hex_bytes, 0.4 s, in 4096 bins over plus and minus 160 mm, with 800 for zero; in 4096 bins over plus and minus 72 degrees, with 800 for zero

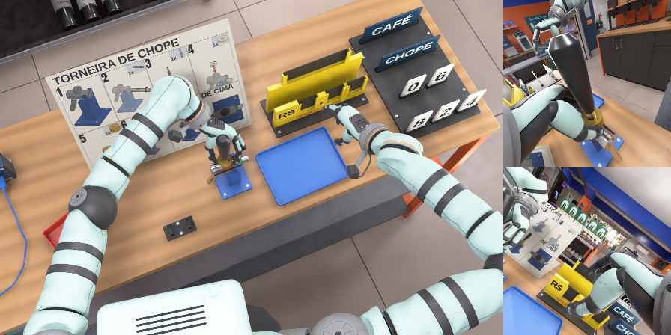R 176 1119 519, -34 91 24, -36 -36 86, 40, tips 12 3 104, 13 76 105, 5 36 62. L -57 1200 472, 4 88 -48, -100 1 -7, 31, tips 14 -17 105, 18 -61 106, 3 -60 105. Base. Camera 2197, 0 94 35, 100 0 0

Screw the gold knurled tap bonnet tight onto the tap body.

80C80480080080080080080080080080080080080080080080B81D8069CA8024857CB8068508068027C78027FE7C3801800800800
